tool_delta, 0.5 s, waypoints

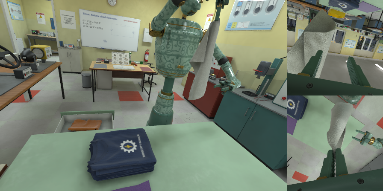R 447 -162 936, 4 98 -17, 50 12 86, 5. L 632 287 937, -88 9 -46, 47 1 -88, 55. Base. Camera 1459, 5 41 91, 99 -13 0

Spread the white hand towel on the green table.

R500500500500500500502 B500500500
